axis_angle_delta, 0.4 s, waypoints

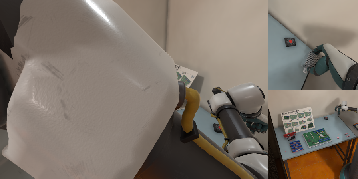R 436 -566 125, 0 0 -100, 61 -79 0, 49, tips 15 15 124, 23 79 125, 6 79 125, -10 43 56, -22 42 51. Base. Camera -53 -283 510, 87 29 -41, 30 -95 -6

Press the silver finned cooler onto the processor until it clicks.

position: -0.2 -0.1 0.1; rotation: -0.33 -0.38 0.86 0.8; gripper: 3.5; thumb: 0.4 4.6 -1.6; index: -0.2 -2.5 -0.5; middle: -0.1 -2.5 -0.8; ring: 0.0 -0.1 0.0; little: 0.1 -0.1 0.1
base: 2.1 4.0 5.6
